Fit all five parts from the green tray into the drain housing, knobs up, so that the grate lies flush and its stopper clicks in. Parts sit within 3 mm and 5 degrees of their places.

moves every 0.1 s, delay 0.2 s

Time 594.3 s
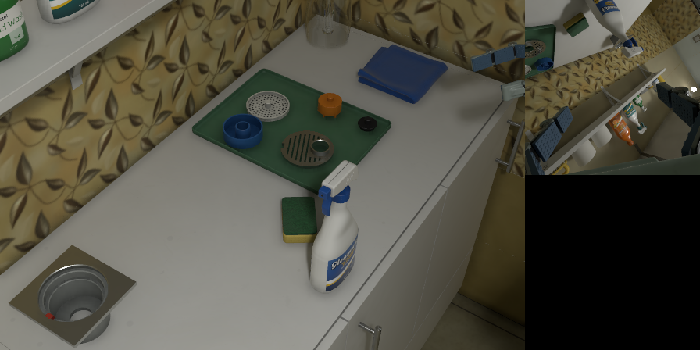C544 R596682496404525486506469405138e653595454

hold
B500502500
B501507500
B503515500
B504522500
B504527500
B505530500
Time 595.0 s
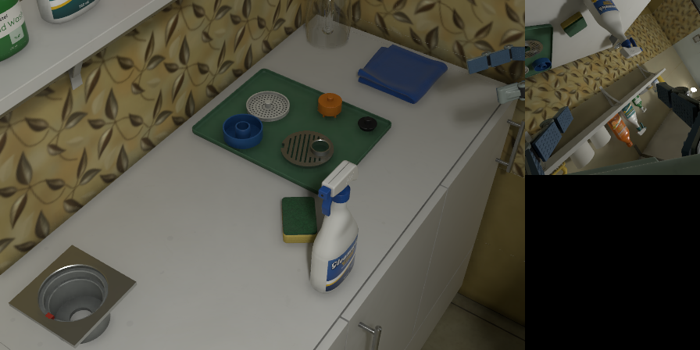C544 R593682493404525486506469405138e651595453

B506532500
B506533499
B505531499
B504528500
B504524500
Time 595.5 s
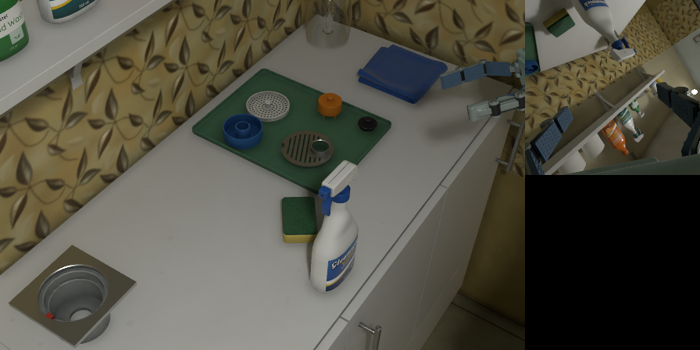C544 R579682482404525486506469405138e638595442

B503517500
B502510500
hold
hold
B500500500
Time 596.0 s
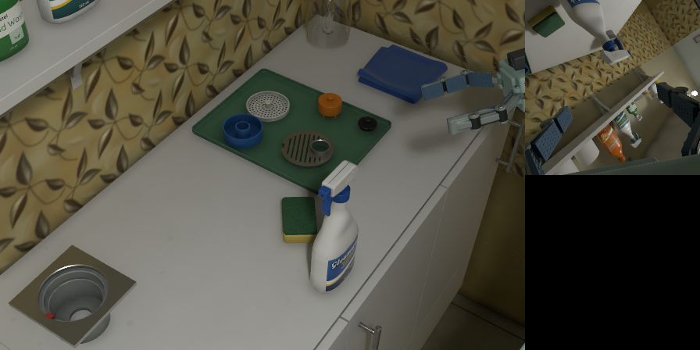C544 R571682476404525486506469405138e629595435

R500501500
R498505501502498498500
R498513503505494495500
R497522506509490492500
R496529510513486489500
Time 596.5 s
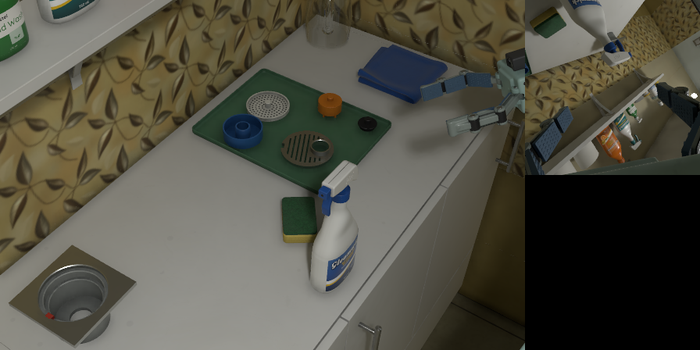C544 R571684477405527484508471405138e629595435

R496536514516483487500
R495543519520479485500
R494548527524476484500
R491550536528473484500
R488549544531470485500
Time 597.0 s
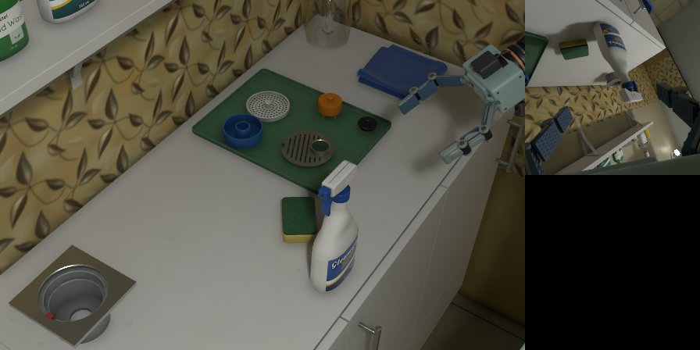C544 R568706486427559466540498409138e621602449

R482547553533468486500
R473543561536466487500
R462536566537465489500
R451528567537464491500
R441520564537465493500
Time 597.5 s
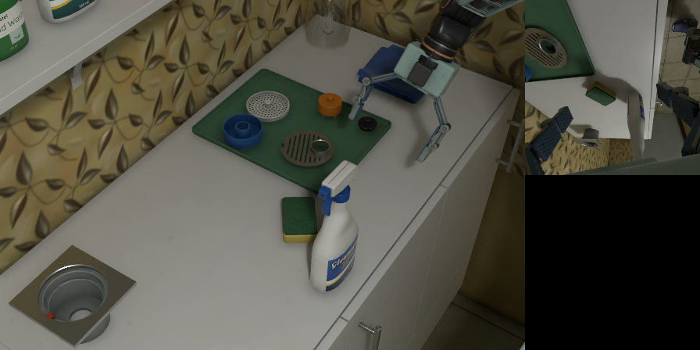C544 R559728512461589476585524453138e608613461

R432511559536466495500
R429502550534469497500e465525500
R429497539531472498500e470522498
R432493530527475499500
R437491521523479500500
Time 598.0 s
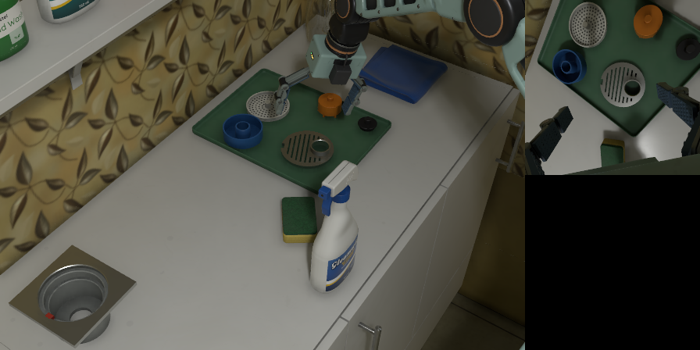C544 R524736544475595517593519530138e586630466

R448490514519483501500
R461491508514488501500
R476494504509493501500
R489498501505496501500
hold
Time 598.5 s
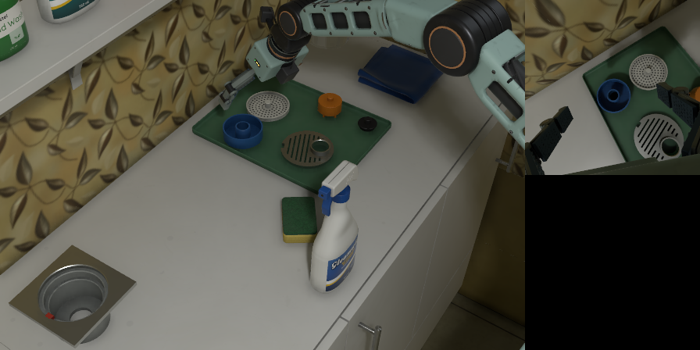C544 R495731552467586539577501563138e573640464

hold
hold
R500501501500501500460
R498504503500501500460
R497509504500500500460
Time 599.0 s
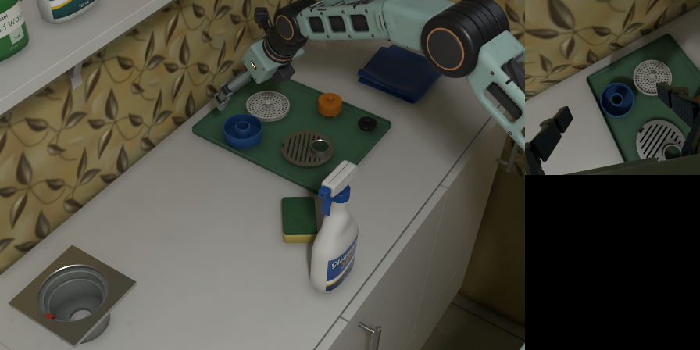C544 R494731552466585540576500565138e573640463

R496513504500500501460
R497515504500500501460
R497515504500500500460
R497516504500500500460
R498516502500500500465
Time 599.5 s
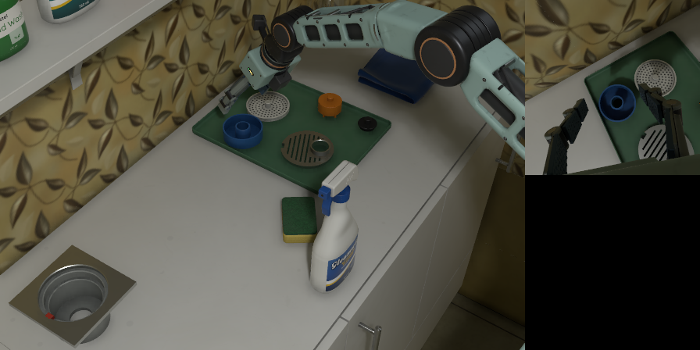C544 R492737554466585540576500565085e571645465

R500514501
R500508500
hold
R500499500
hold
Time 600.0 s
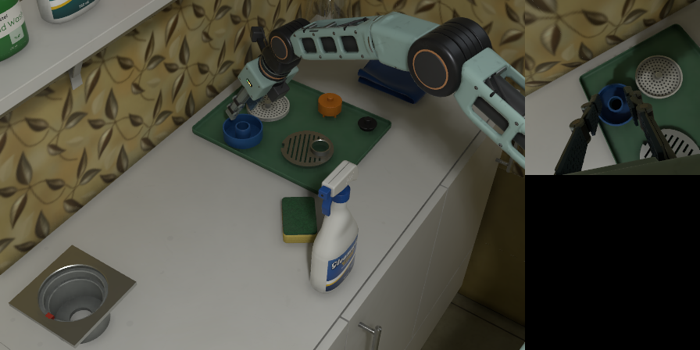C544 R492743555466585540576500565043e570651467

hold
hold
R500507500
R500514499
R500519499
R499519499
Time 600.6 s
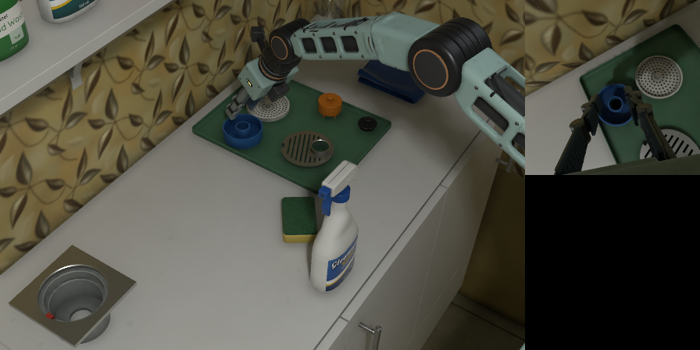C544 R492744555466585540576500565043e570652467

R500517499
R500512500
R500507500
hold
hold
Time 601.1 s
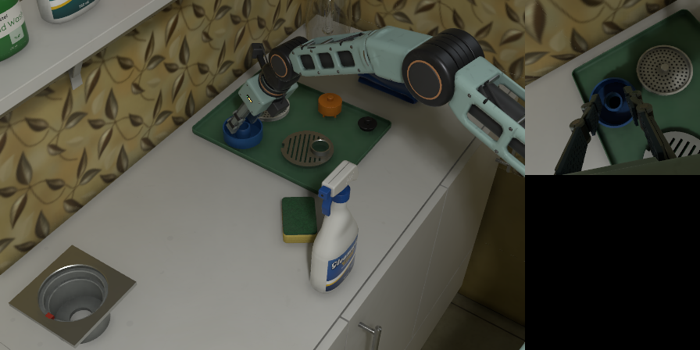C544 R491753555466585540576500565043e569657468

R501500500500500500460
R501500500500500500460
R500500500500500500460
hold
hold
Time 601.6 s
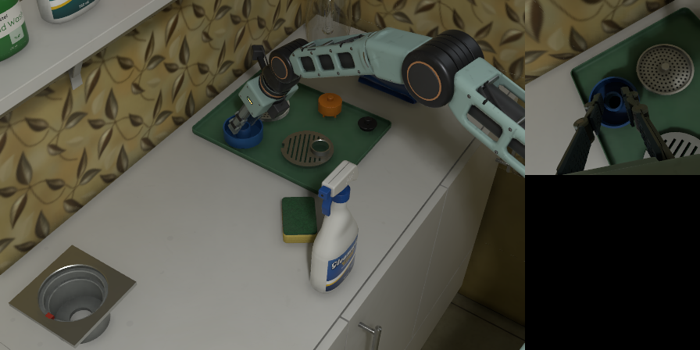C544 R492754555466585540576500565033e569657468

hold
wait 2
R500492500
R499483500
R498471497
R495465492500499500500
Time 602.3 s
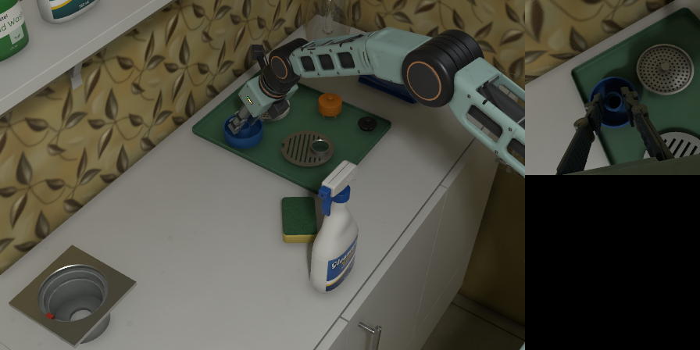C544 R492753555466585540576500565033e569656468

R489463482500497500500
R484466472500495500500
R479475464500494499500
R476482459500493499500
R474490456500492500500
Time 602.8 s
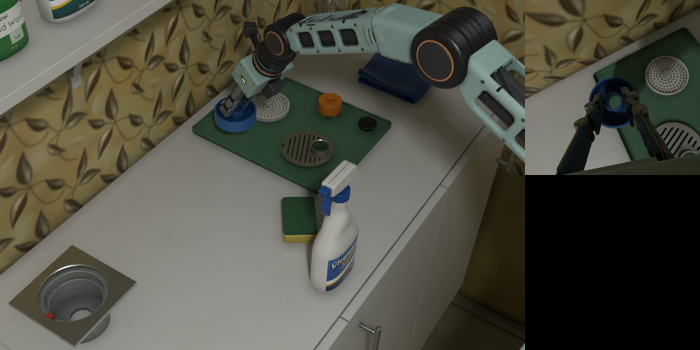C544 R487735548464584539574500568033e569643462

R473494454499492500500
R474497454499492500500
R473498454500492500500
R474499455500492500500
R473499454500492500500
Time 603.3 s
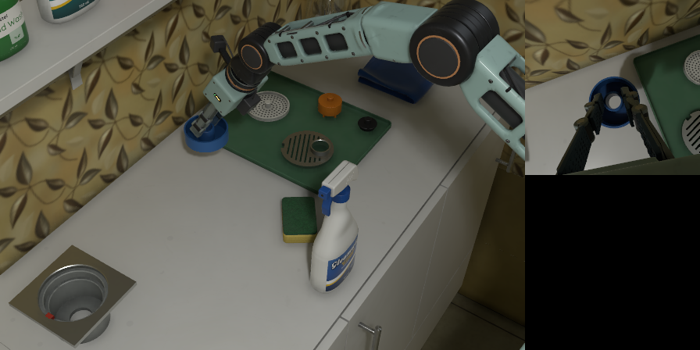C544 R472729521458585533562500578033e564634449

R474499454499492500500
R474498454499492500500
R474499454500492500500
R473499453500492500500
R474499454500493500500
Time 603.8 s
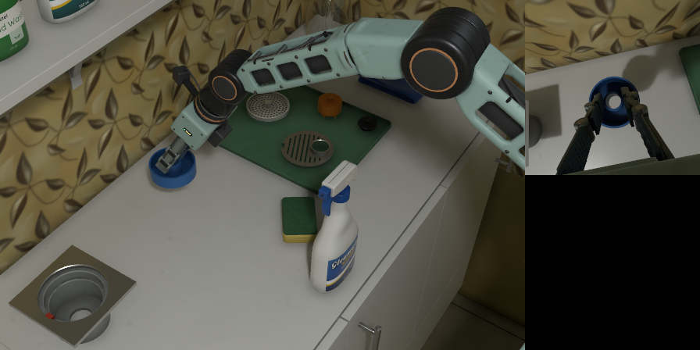C544 R457729496454585526549500587033e559632440

R474498455500493500500
R474499454500492501500
R473499454500492501500
R473499454500492500500
R474499455500492500500
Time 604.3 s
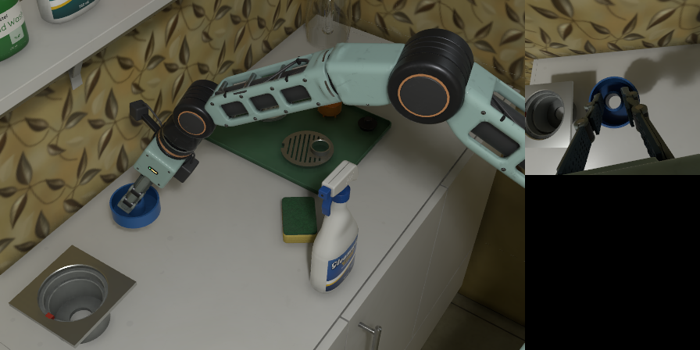C544 R444728473451585520538500592033e554634432

R474499455499492501500
R474500455499492501500
R476501459500493500500
R479504465500494500500
R485506475500496501500
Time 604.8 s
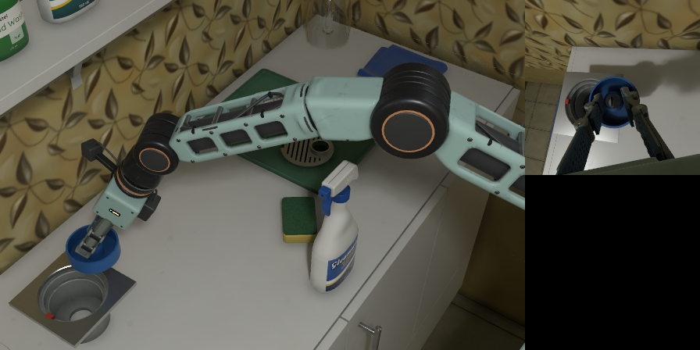C544 R429728448448585512524500597033e547641423

R491508485500497501500
R497505494
R499502498
hold
hold
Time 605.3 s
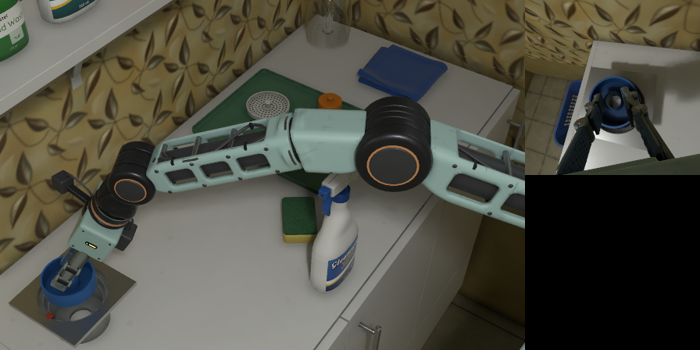C544 R422731435448585509516500599033e543649419

R501507500
R501516501
R501524501
R502527501
R501525501
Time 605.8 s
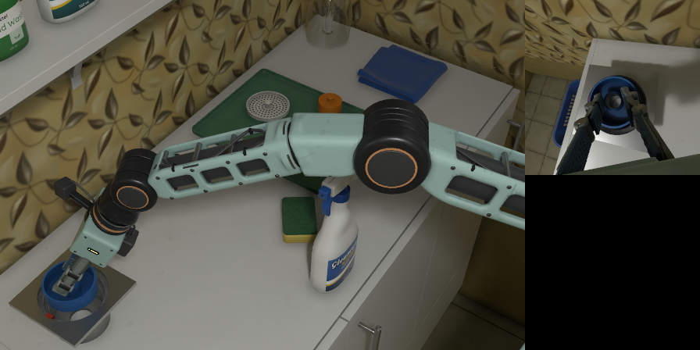C544 R423735435448585509516500599033e543650419

R501524500
R501524500
R500521500
R500515500500501500500
R501510500
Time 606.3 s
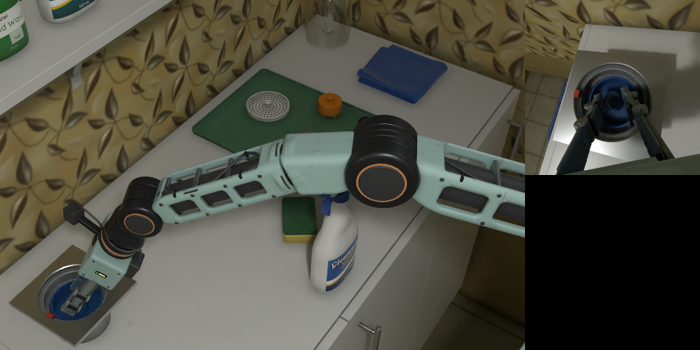C544 R423749436448585509516500599033e541657419

R500505500
R500502500500500500510
R500500500500500500506
R500500500
hold
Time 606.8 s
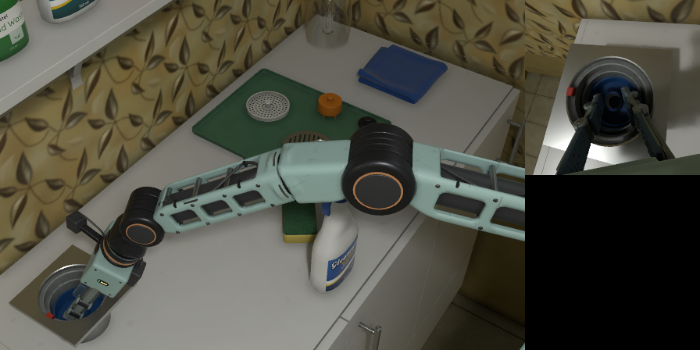C544 R423753436448585509517500599038e540660419

hold
hold
R500491500
R500482500
R500471500
R501467501
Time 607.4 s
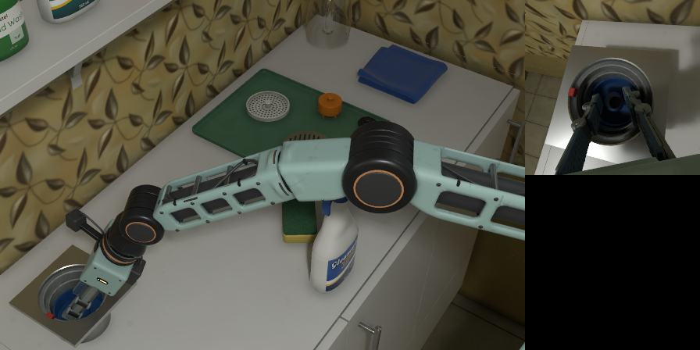C544 R423750436447585509517500599039e540659419

R503467504
R508474509500501499500
R517482520500504499500
R526486531500506500487
R532492538500507500500
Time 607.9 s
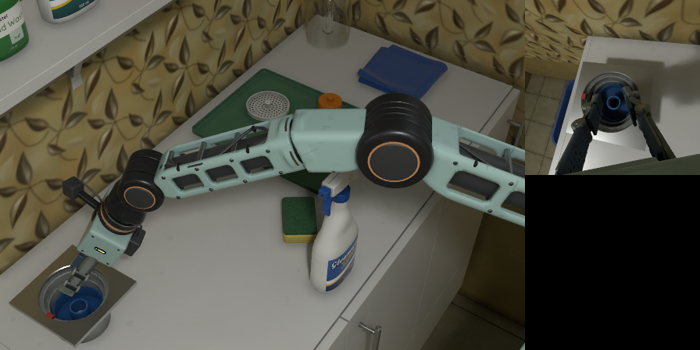C544 R426735439448585510519500598039e544649420

R534497541500507500500
R535501542500507499500
R535502542500508499500
R536502542500508499500
R535502541500508499500
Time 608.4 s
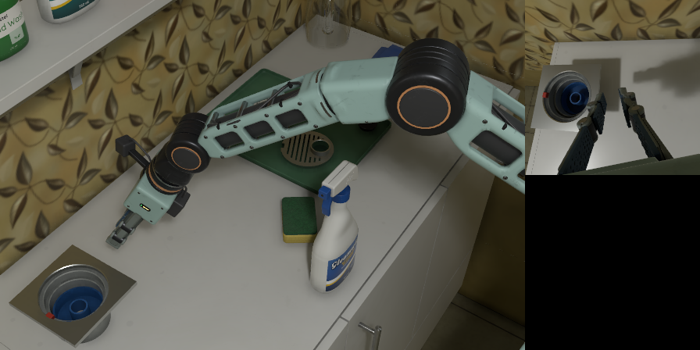C544 R446732463450585518534500594026e555631428

R534501542500508500500
R535502542500508500500
R535502542500508499500
R535501542500508499500
R534502541500508499500
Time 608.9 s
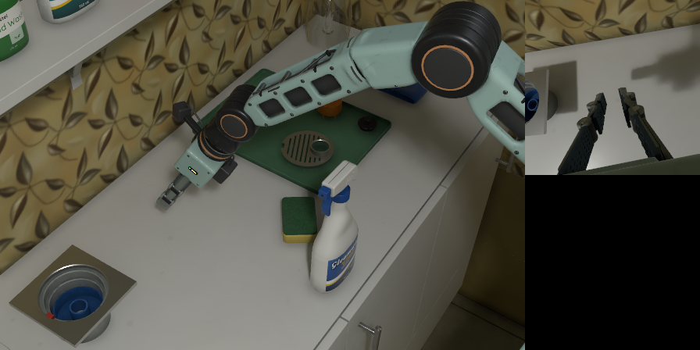C544 R463733484452585524546501589026e562626435

R535502543500508500500
R535501542500508500500
R536501543500508499500
R535502542500508499500
R535503542500508500500
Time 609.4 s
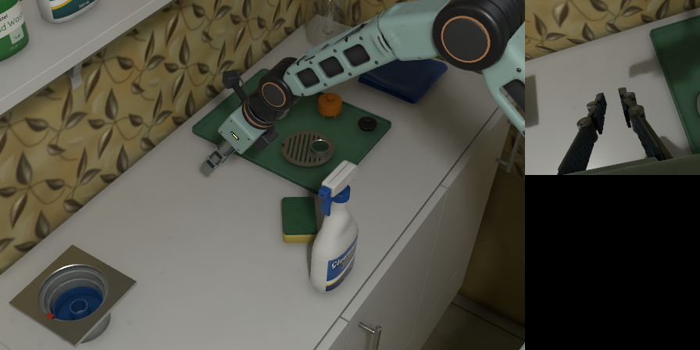C544 R483734507457585531559501581026e570623444

R535503542501508500500
R535502542501508500500
R534501542500508500500
R535501543500508500500
R535501542500507500500
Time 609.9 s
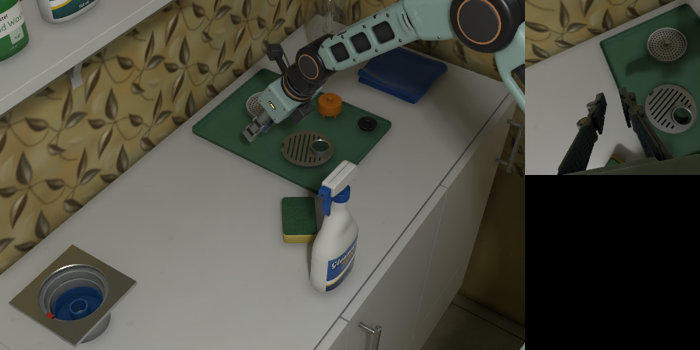C544 R502735530462585537571500571026e578623454

R535502542500508500500
R535502543500508500500
R536502543500508500500
R536503542501508500500
R535505541501508500500
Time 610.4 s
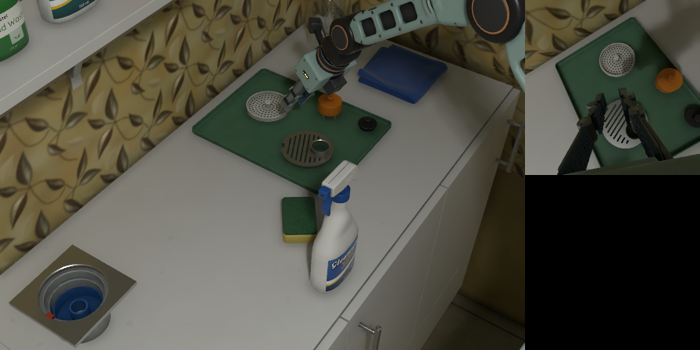C544 R524736556469585542581501559026e588629466

R531508537500507500500
R527510533500506500500
R519512523501505500500
R511513513501503500500
R504508505
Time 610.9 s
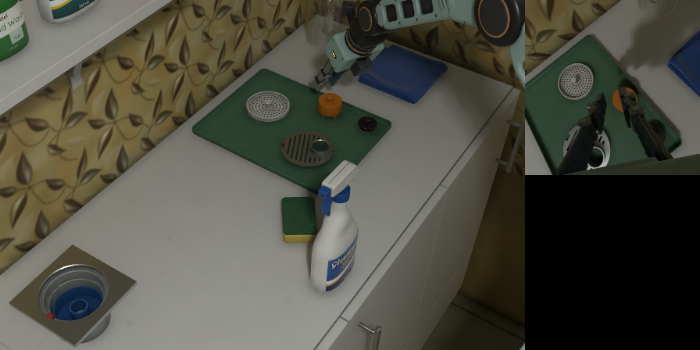C544 R539740574474585546587501549026e592636474

hold
hold
hold
R501505499
R502510499
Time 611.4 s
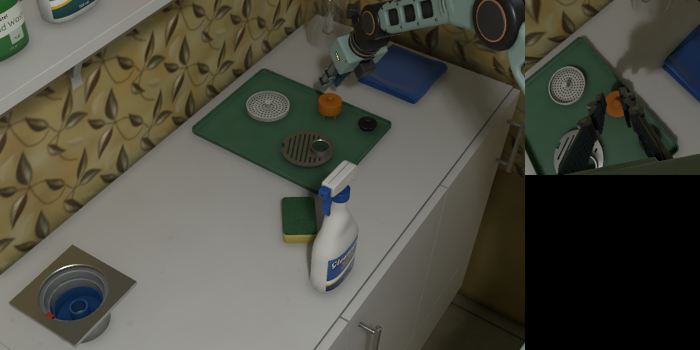C544 R541743576475585547588500548026e593639476

R502513499
R501513500
R500511500
R500509500
R500505499
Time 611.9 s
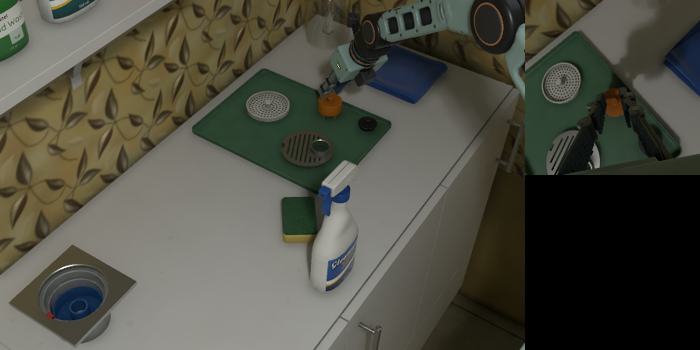C544 R541748576475585547588500548026e593642477

hold
hold
R500500500500500500474
hold
hold
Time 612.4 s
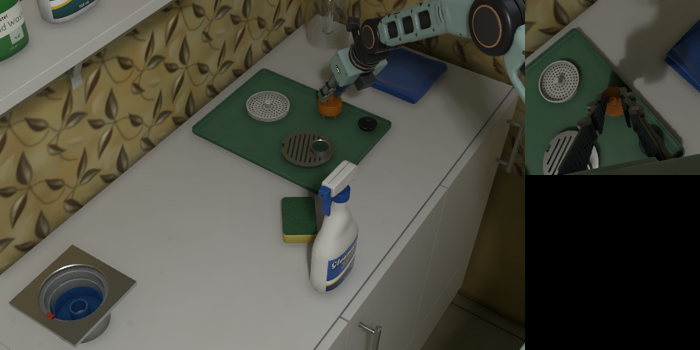C544 R541750576475585547588500548026e592643478

hold
hold
hold
hold
hold
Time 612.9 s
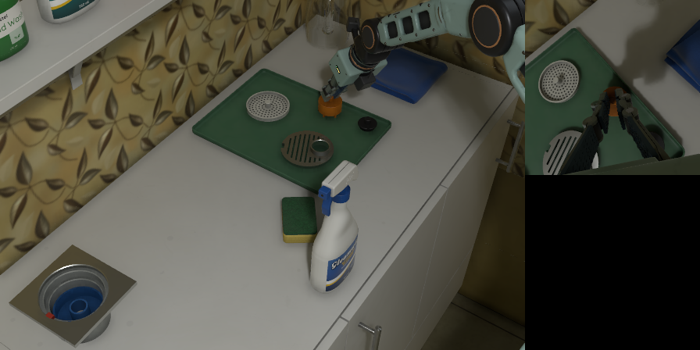C544 R541750576475585547588500548013e592643478

R500491500
R499482500
R496471496500499500500
R492465491500498500500
R484465481500497499500
R476470471499495499500
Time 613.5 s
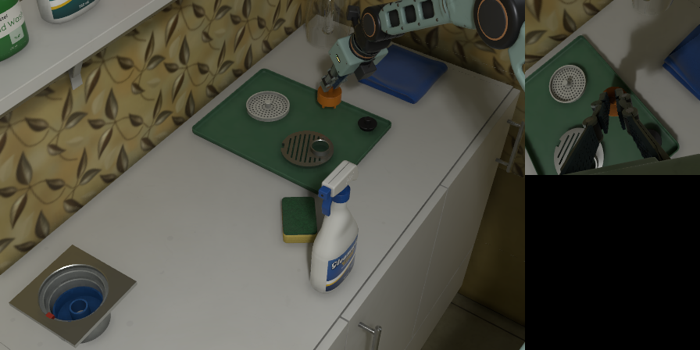C544 R540741575474584547587500548013e593638476

R470479465500493500500
R467487461500492500500
R464492458500492500500
R463496457499492500500
R464499457499492500500
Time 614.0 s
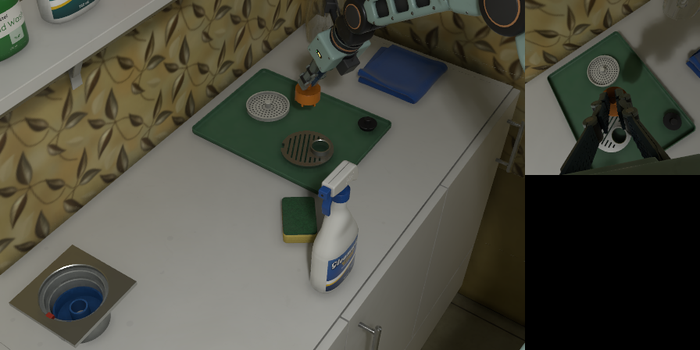C544 R525728557469584544581500558013e590626465

R465499458500492500500
R465499458500492500500
R465499458499492500500
R464500457499492500500
R464499457500492500500
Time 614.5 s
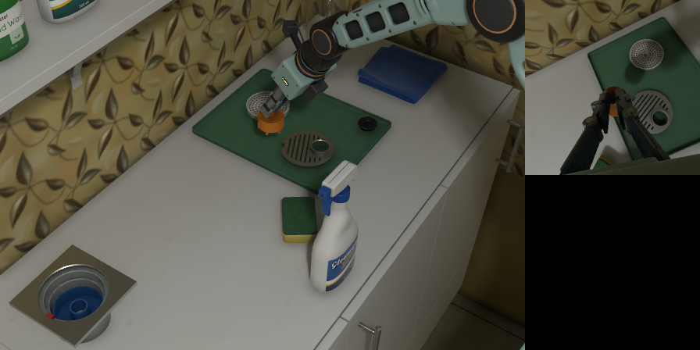C544 R506728533463585538572500570013e583620455

R465499457500492500500
R465499458500492500500
R465499458499492500500
R465499458499492500500
R465499458500492501500
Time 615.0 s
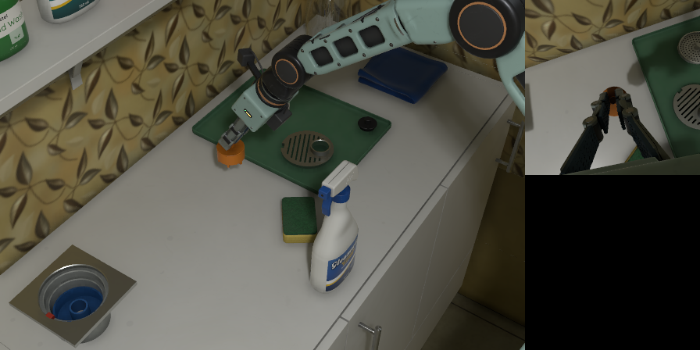C544 R486727510458585532560500580013e575619445

R465499458500492501500
R465499458500492500500
R465500457500492500500
R465499457500492500500
R465499458500492501500
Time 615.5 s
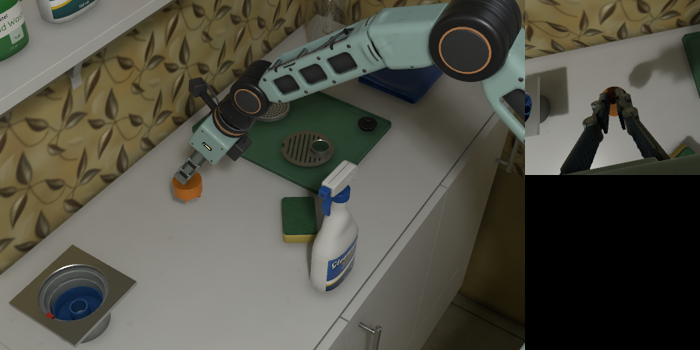C544 R466727487454585525548500588013e567621437

R465499459500492501500
R465499458500492501500
R465499458500492500500
R465499458500492500500
R465499459500492501500
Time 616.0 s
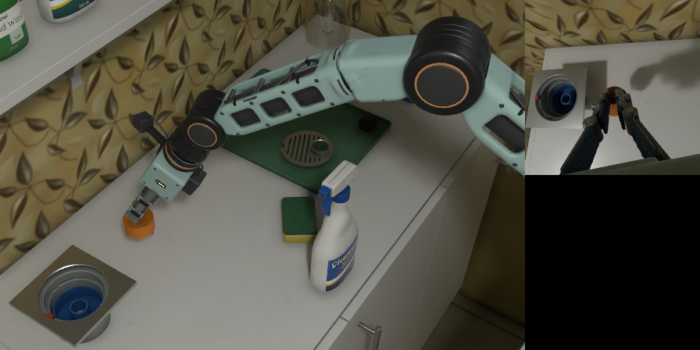C544 R447726463450585518534500594013e558627429

R466500460500493501500
R468502462499493501500
R472504467500494501500
R479506476500495501500
R487508485
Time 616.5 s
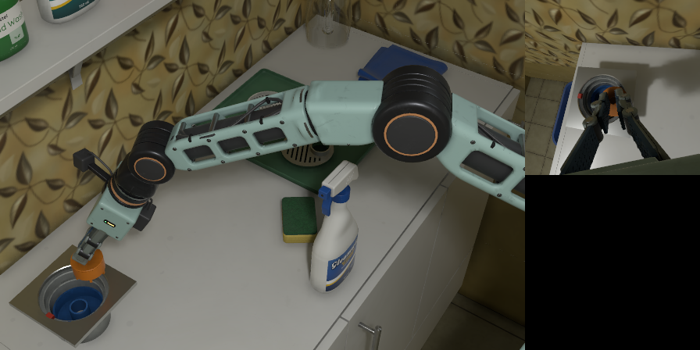C544 R428726441448585511520500598013e548639421

R494506495
hold
R500499500500499500500
hold
hold
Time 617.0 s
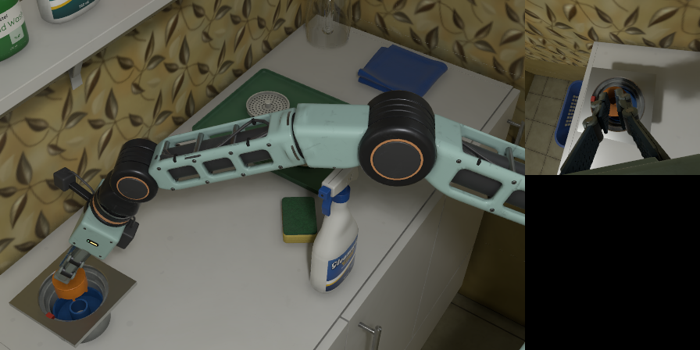C544 R423729435447585509517500599013e544647419

R500506500
R500513501
R500520501
R501524501
R501523501
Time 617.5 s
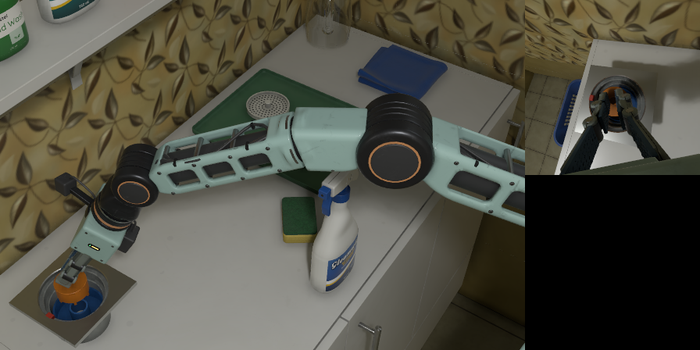C544 R423733435448585509516500599013e544648419

R501522500
R500519500
R500517500
R500513500
R500509500
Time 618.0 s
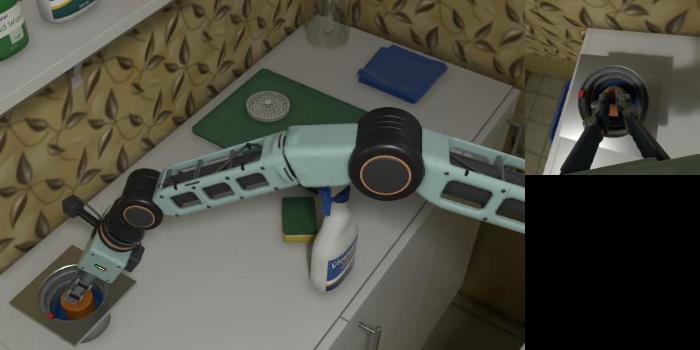C544 R424745436448585509516500599013e542654420

R500505500
R500501500500501500511
hold
hold
hold
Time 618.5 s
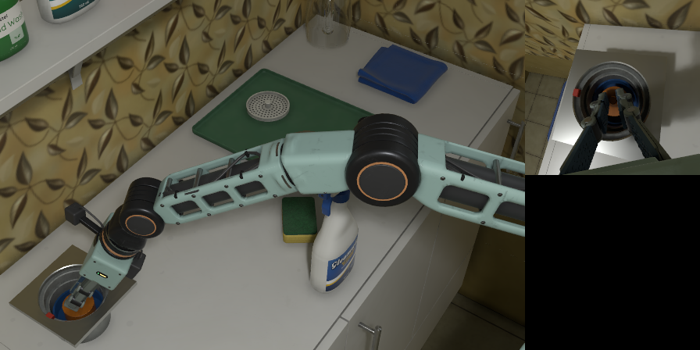C544 R423748436448585509517500599021e541657419

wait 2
R500491500
R500482500
R501474501
R503474504
R507476513500502500500
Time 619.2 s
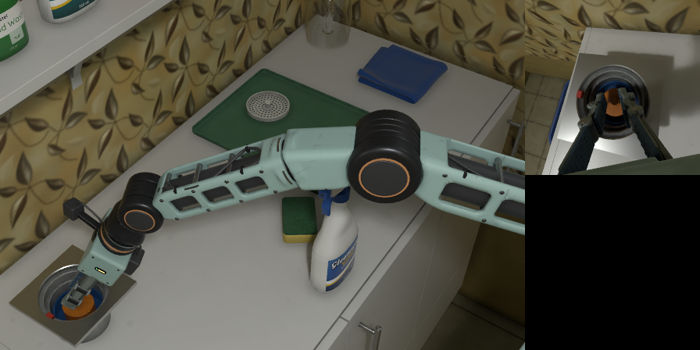C544 R423744436447585509517500599024e542654419

R514482524500504500503
R520489535500506500503
R525495543500507501500
R527500546500508501500
R528503548500508500500
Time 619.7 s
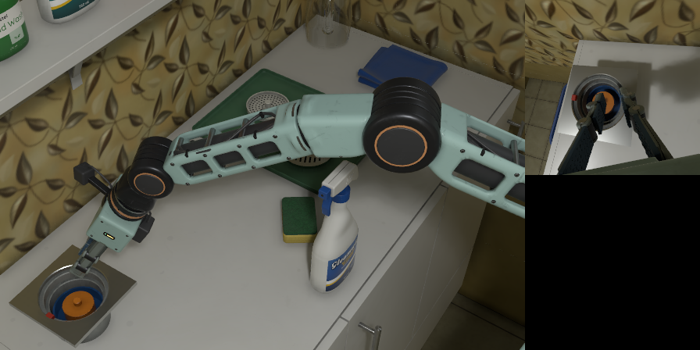C544 R431733448448584513524500597027e548641425

R528504547500508500500
R527504547501508501500
R528504548501508501500
R527504547500508500500
R527505547500508500500
